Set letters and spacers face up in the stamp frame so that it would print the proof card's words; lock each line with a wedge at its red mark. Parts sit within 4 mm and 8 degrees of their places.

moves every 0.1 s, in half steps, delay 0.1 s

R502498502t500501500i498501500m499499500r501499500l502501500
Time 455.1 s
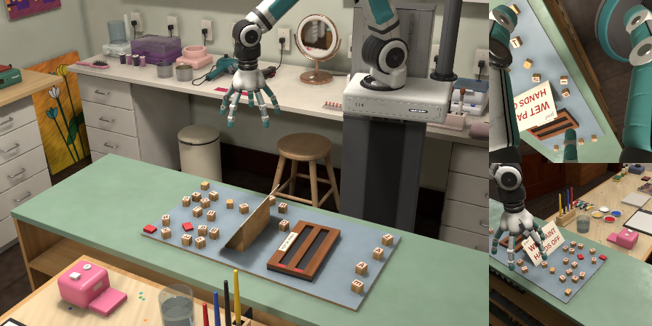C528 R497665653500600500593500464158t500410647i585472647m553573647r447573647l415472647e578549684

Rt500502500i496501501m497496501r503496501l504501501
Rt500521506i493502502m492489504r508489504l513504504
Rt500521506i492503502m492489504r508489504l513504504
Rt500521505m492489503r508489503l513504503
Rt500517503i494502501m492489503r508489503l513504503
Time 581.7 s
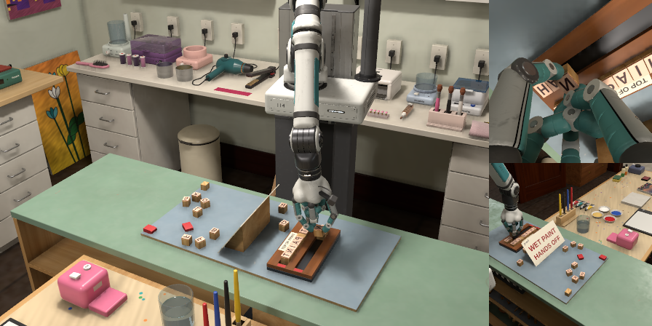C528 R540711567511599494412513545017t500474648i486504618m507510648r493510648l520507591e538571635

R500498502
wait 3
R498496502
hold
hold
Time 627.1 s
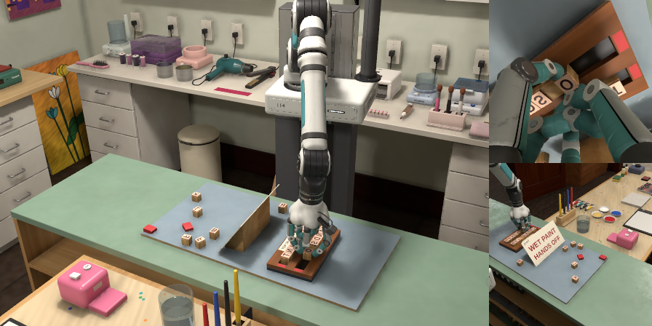C528 R532718550493600500411494546018t500474648i486504618m507510648r494510647l520507591e540585624

hold
Rt500495500m502502500r498502500
hold
Rm501502500
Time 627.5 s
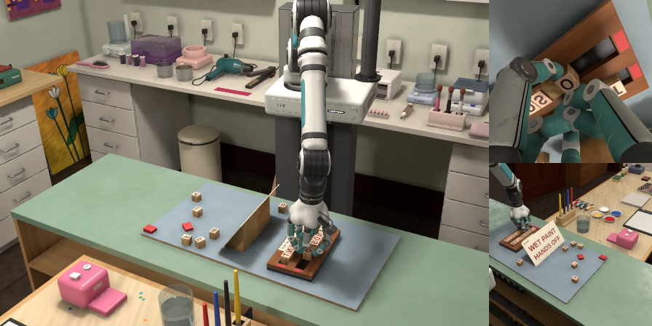C528 R532718550493600500411494546021t500471647i486504618m508511647r493511647l520507591e540585624

Rt500495500m501503500r498502500
Rt500495500m500501500r499501500
hold
Rt500495500
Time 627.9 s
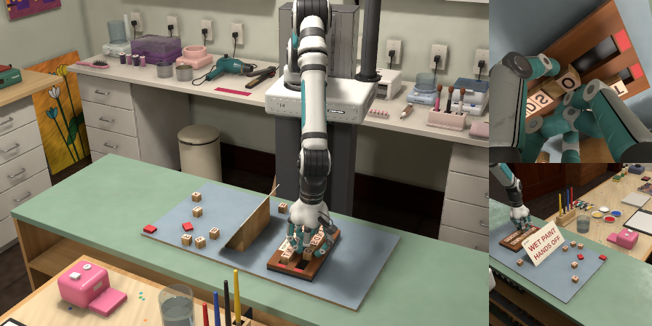C528 R532718550493600500411494546027t500466647i486504618m509512647r491513647l520507591e540585624

Rt500495500r501500500
hold
Rt500495500
Rt500495500
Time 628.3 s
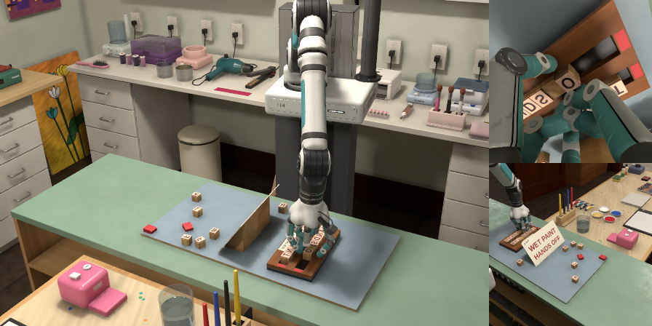C528 R532718550493600500411494546030t500462647i486504618m509512647r492513647l520507591e540585624

Rt500495501
R498494502t500499501
R500476502t500504501
R496452504500498500500t500504501r499500500
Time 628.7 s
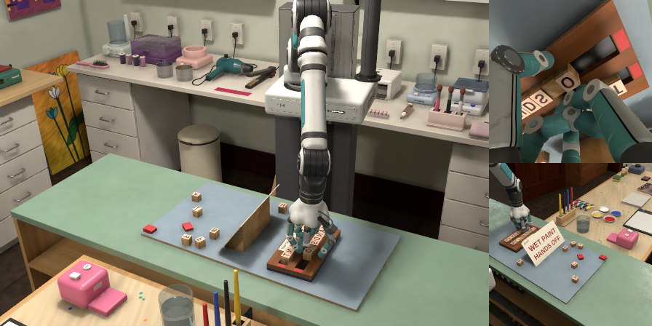C528 R532717550493600500411494546032t500458648i486504618m509512647r492513647l520507591e540585624

R479426506500490500500t500504499
R457412512500480498500m501501500
R426418519500472498500
R397436526500466498500
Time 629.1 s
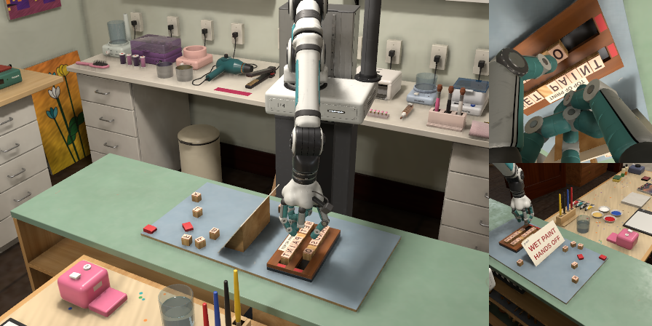C528 R526702551494600499407495537029t500463647i486504618m509513647r491513647l520507591e538576630

R383456528502460498500m500500499
R379468528502456498500r499501499
R376478530502452498500
R374484531502448498500
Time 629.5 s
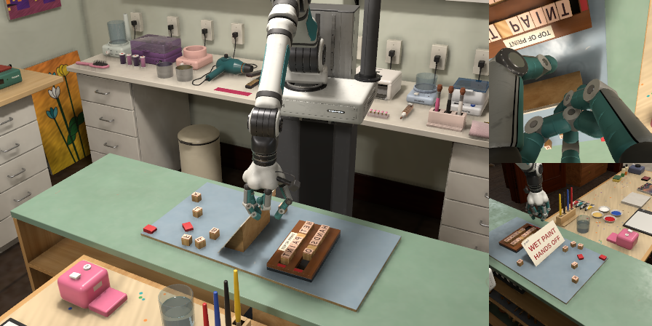C528 R501693557496600498400496508030t500463647i486504618m509513647r491513647l520507591e528571637

R376494530502448498500
R378508530502450498500
R383530528502450498500
R391550527502452498500
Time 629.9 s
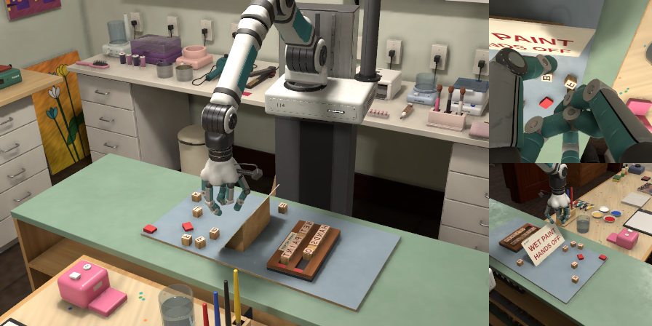C528 R472695563499600499406499466030t500463647i486504618m509513646r490514646l520507591e512575639

R415574521502458500500
R442588514500464500500
R471582509500472500500
R489560505500482502500
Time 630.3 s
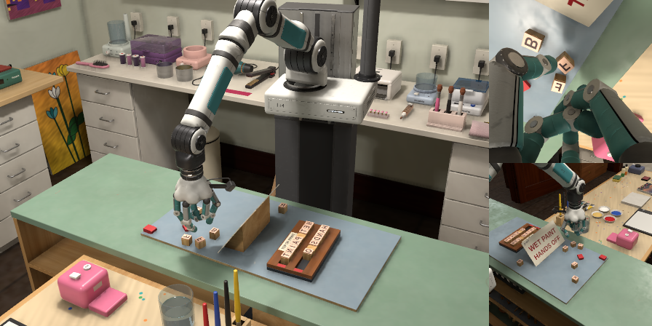C528 R459710566500600500417500444030t500463647i486504618m509513646r490514646l520507591e504584636

R500530502500492502500
R502508502
hold
hold
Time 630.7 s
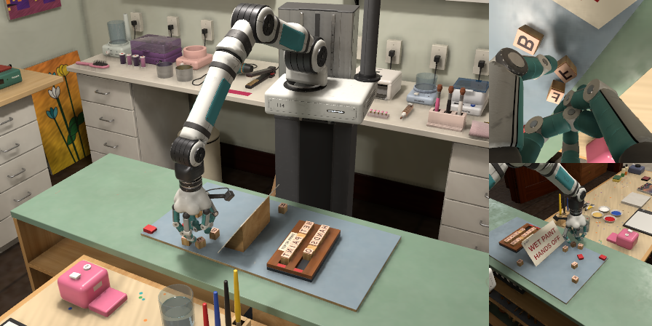C528 R458716567500600500420500439030t500463647i486504618m509513646r490514646l520507591e502590634

hold
hold
R502498500
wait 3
R502510502
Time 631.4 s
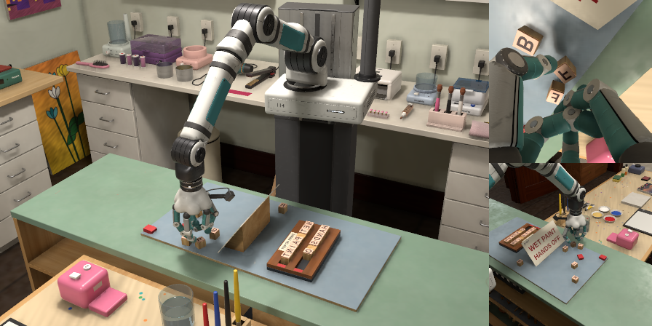C528 R459716566500600500420500440030t500463647i486504618m509513646r490514646l520507591e502590634

R502520502
R500520502
R498514500
R500508502
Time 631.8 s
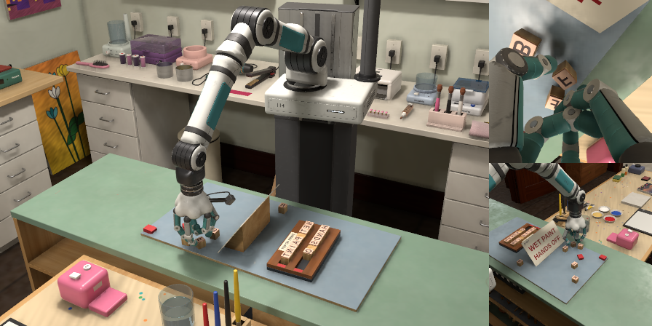C528 R459719566500600500420500440030t500463647i486504618m509513646r490514646l520507591e501592633

hold
hold
hold
Rt500503501m498498500r501498500
hold
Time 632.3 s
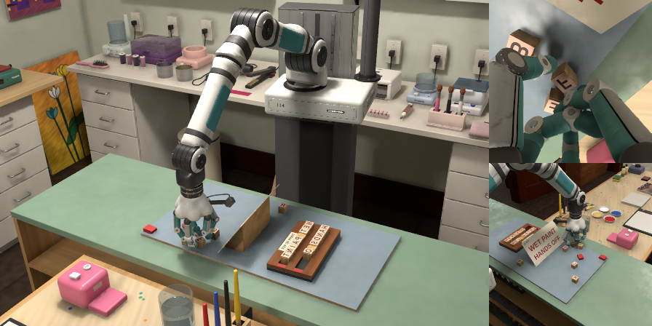C528 R459720566500600500420500440030t500463647i486504618m509513646r490514646l520507591e501592632

Rt500504501
Rt500505500m499498500r502498500
Rt500506499m499498500r502498500
Rt500507499m499498500
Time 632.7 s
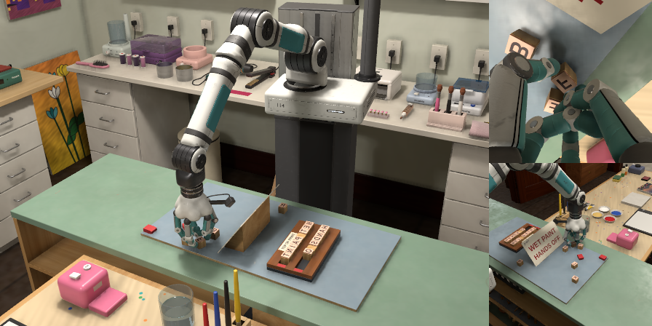C528 R459720566500600500420500440023t500468648i486504618m507511647r492511646l520507591e501592632

Rt500507499m498498500r502498500
Rt500507498m498497499r502498500
Rt500509497
Rt500509497m497496498r501497500
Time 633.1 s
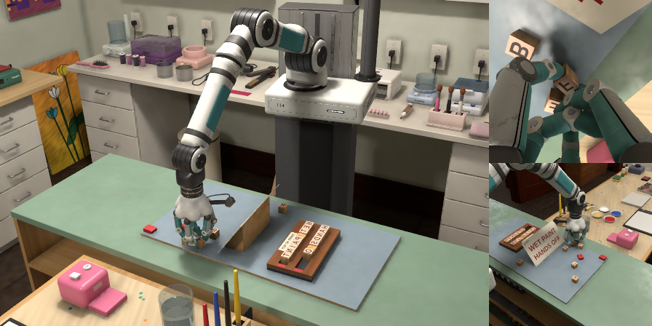C528 R459720566500600500420500440019t500473647i486504618m507510647r493511648l520507591e501592632

Rt500509497r501496499
Rt500508497
R500496502t500506498m498495498
R500478502t500505498
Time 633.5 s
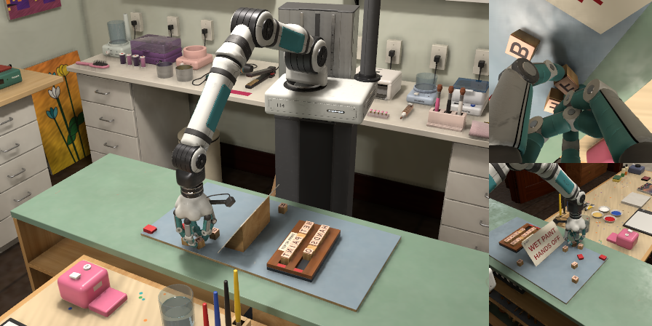C528 R459720566500600500420500440018t500475647i486504618m507511648r492511649l520507591e501592632

R502456498500504500500
R512432485500512498500
R526422464500522498500
R545436436502532498500
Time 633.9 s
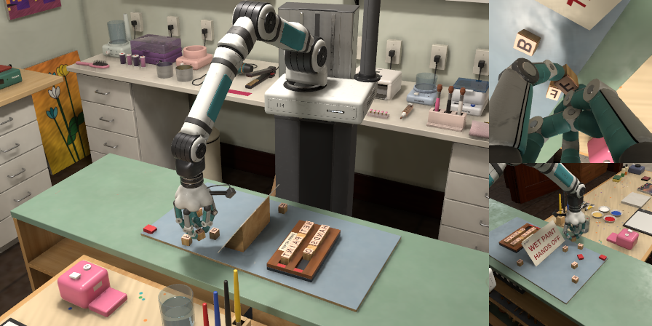C528 R460710564501600500417501444019t500475648i486504618m507511648r492511649l520507591e503588634

R563462416502538496500
R574486407503544494500
R578500409501550494500
R588506423501552494500
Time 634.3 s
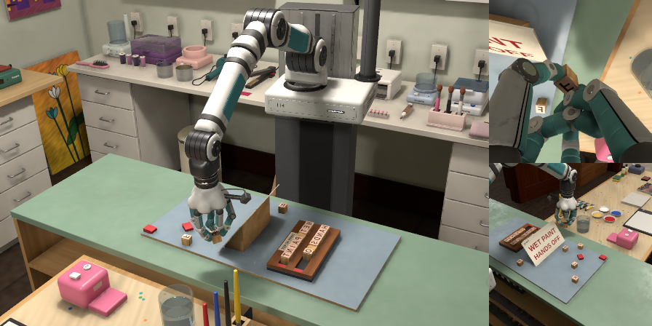C528 R474703546503600502404504471019t500475648i486504618m507511648r492511649l520507591e509592628

R601508440499554494500
R612508467499554494500
R617508492499552494500
R619506516497550494500
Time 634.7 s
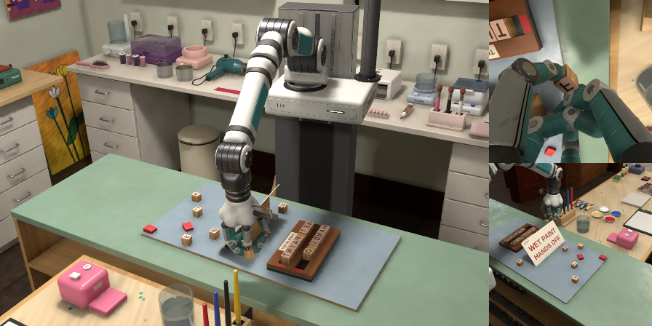C528 R496706535508600500401508510019t500475648i486504618m507511648r492511649l520507591e518597622

R615508532497546494500
R609510539498536496500
R597514538498528496500
R571518529498518496500
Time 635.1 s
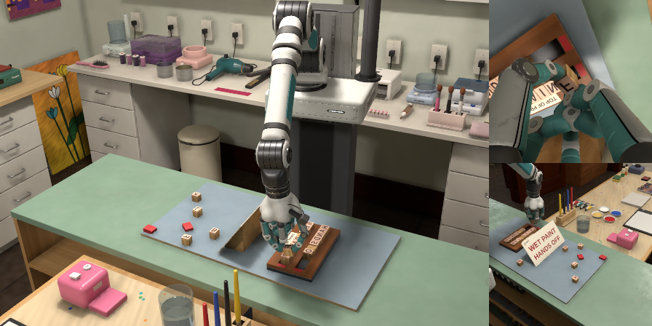C528 R521708541510599495409511539019t500475648i486504618m507511648r492511649l520507591e528587625

R544518519
R519512510500504498500
hold
hold
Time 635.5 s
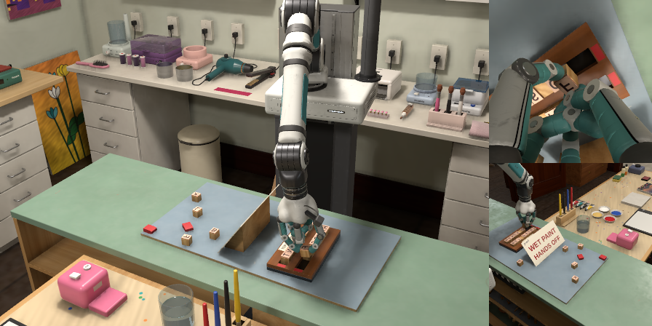C528 R529712544511599494412513546019t500475648i486504618m507511648r492511649l520507591e533584626

hold
hold
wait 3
R498508504500500504500
R497518506501502508500
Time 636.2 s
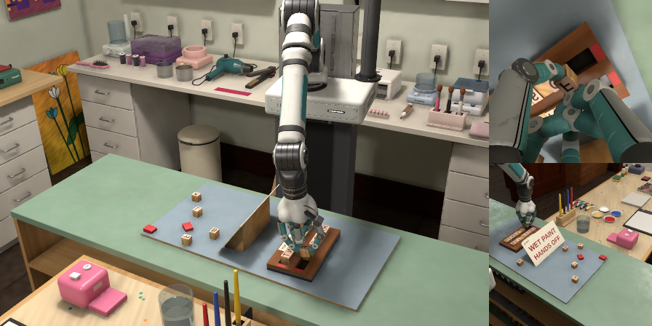C528 R529711544511599494412513545019t500475648i486504618m507511648r492511649l520507591e533584626

R500520504
R498514502
R496508504
R493502505500500502500
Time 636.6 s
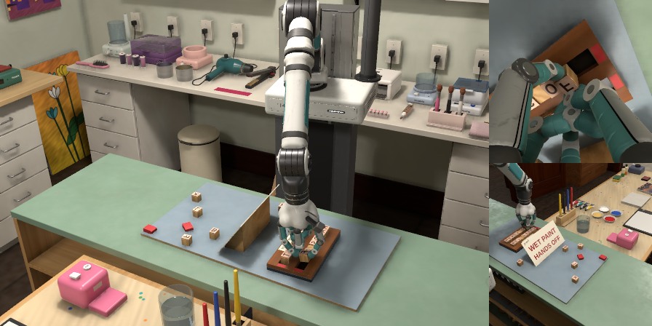C528 R528716544508600495412509546019t500475648i486504618m507511648r492511649l520507591e534586624

R500500504505500511500
R506502503510500519500
R510506501512500523500
R510508503512500523500
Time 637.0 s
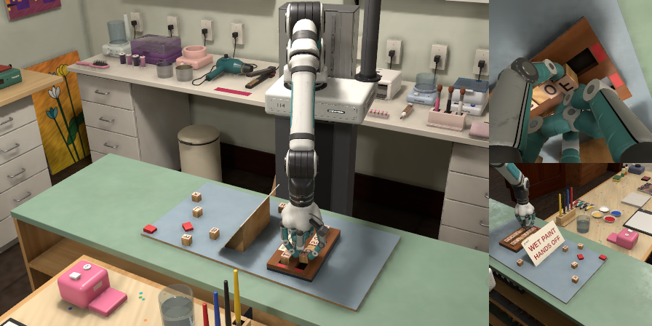C528 R529716545499600500411499546018t500474648i486504618m507510648r492511648l520507591e536587623

R506502503506500517500
R504498504503500508500
hold
hold
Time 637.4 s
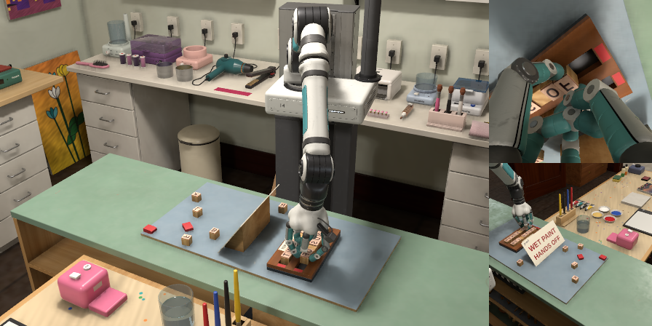C528 R530717545489599504412488546018t500474648i486504618m507510648r492511648l520507591e540590621

Rt500497499m502502500r498502500
Rt500495500
hold
Rt500495500m502502500r498502500
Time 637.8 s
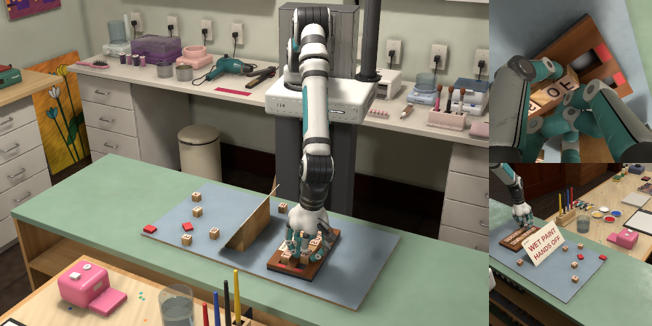C528 R530717545489599504412488546023t500471647i486504618m508512648r491512648l520507591e540590621

Rt500495500m500501500r498502500
Rr498502500
Rt500495500m499500500r499501500
Rm500499500r500500499
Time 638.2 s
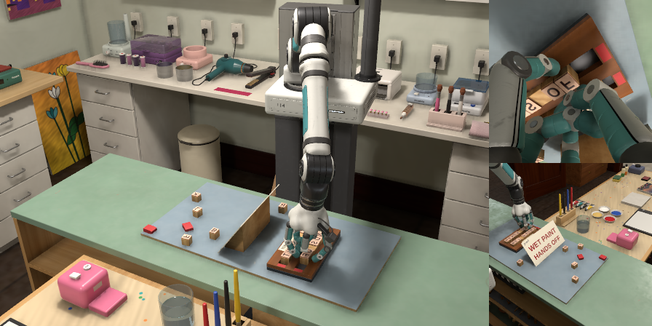C528 R530717545489599504412488546028t500467647i486504618m509513648r489514648l520507591e540590621

Rt500495500r501499499
Rt500495500
Rt500494500
Rt500491502
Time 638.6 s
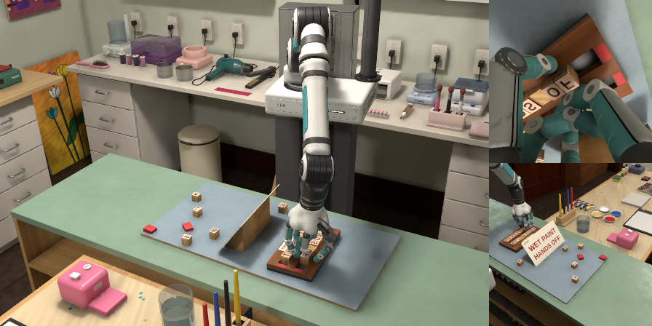C528 R530717545489599504412488546031t500462647i486504618m509512648r490513647l520507591e540590621

R498496502500498500500
R496476504500486500500t500496501
R491450507500470498500t500499501
R473422511498446498500t500504500
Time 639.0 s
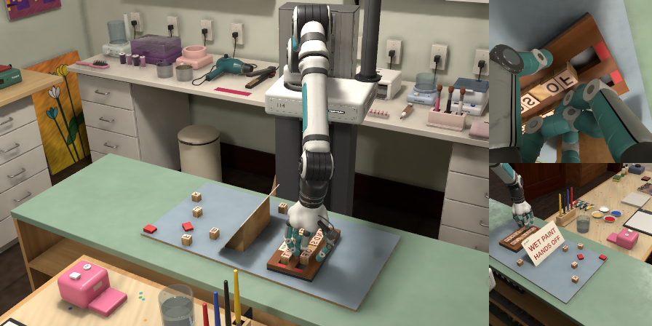C528 R529714545489599504409488540035t500456648i486504618m509512648r490513647l520507591e540589622

R452408519498428498500t500506499m501501500
R435418526500420498500t500506498m501502500
R427440529502420496500t500504499m502502500
R423458528502420496500m501501500
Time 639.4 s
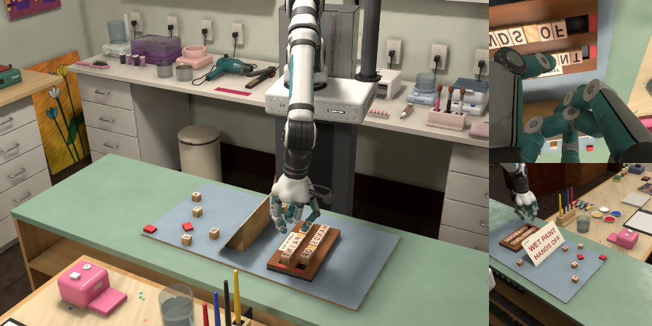C528 R519698549490600497401490489032t500462647i486504618m509513648r490513647l520507591e536576631

R423468526502420498500t500501500m500500499
R425476526502418498500
R425484528502418498500
R425486528502420498500
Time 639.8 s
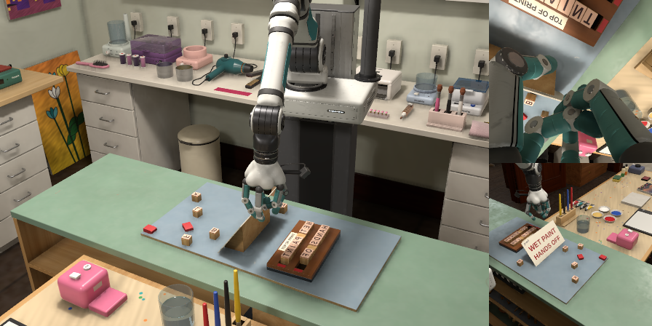C528 R503692554495600494424493436031t500463647i486504618m510513647r490513647l520507591e528570638

R425490528504418500500
R423494526504416500500
R421498528504414500500
R419502530504412500500
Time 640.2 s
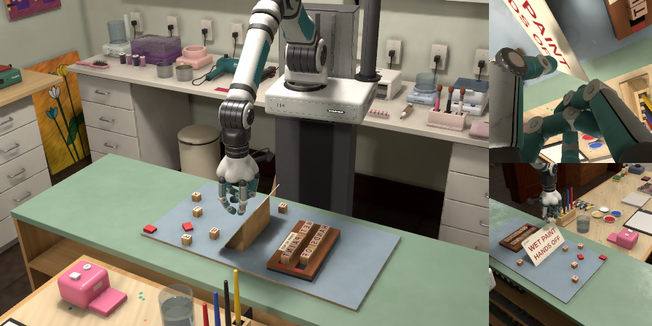C528 R487690559499600495473495404031t500463647i486504618m510513647r490513647l520507591e521570641

R419508530504412500500
R417514530504412500500
R417528530502410502500
R414544531502408502500
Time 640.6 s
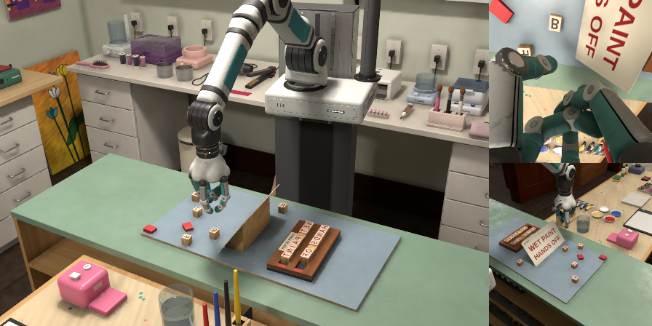C528 R469693565501600498537498407031t500463647i486504618m510513647r490513647l520507591e512573641

R425566526502410502500
R441586522502414504500
R464586514502430504500
R483570508500452504500
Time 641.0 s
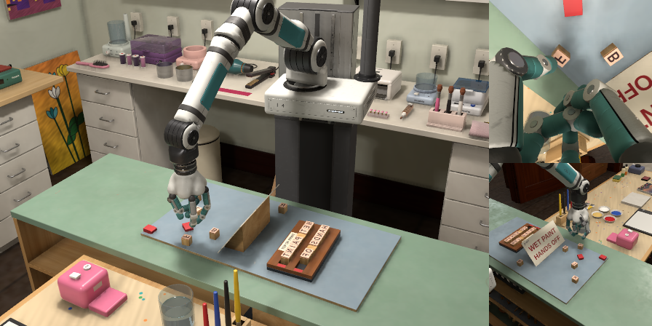C528 R455708570501600500585499447031t500463647i486504618m510513647r490513647l520507591e502583638

R496542504500474502500
hold
hold
R502498502
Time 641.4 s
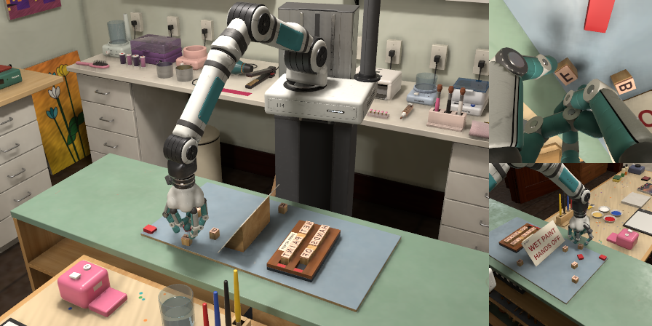C528 R453716571500600501593500462031t500463647i486504618m510513647r490513647l520507591e499589636

hold
hold
R502500502
hold
hold
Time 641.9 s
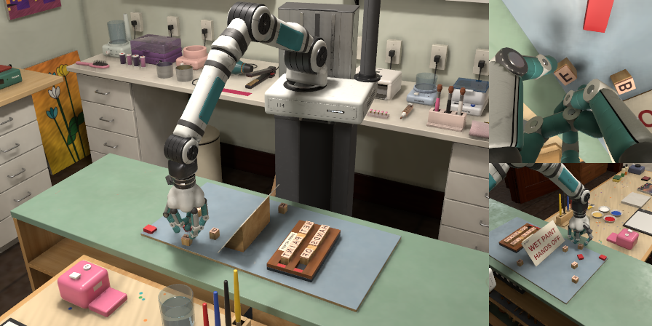C528 R454716571500600501592500462031t500463647i486504618m510513647r490513647l520507591e499589636

hold
R500508500
R500516500
R502520500500502500500
R500514502
